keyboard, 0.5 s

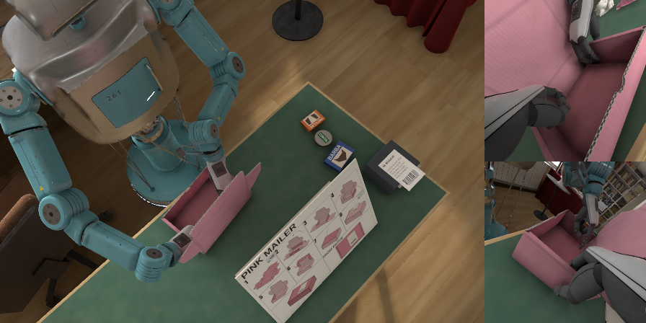R -252 1120 193, 0 100 0, 66 0 75, 5, tips 16 36 124, 21 55 125, 5 57 124. L -159 1116 364, -3 100 -2, -47 0 88, 0, tips 32 -78 94, 29 -110 121, 5 -40 64. Base. Camera 1949, -8 92 37, 100 9 0

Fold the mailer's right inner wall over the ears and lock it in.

R> x5 L> d8 f8 s6 q3 l1
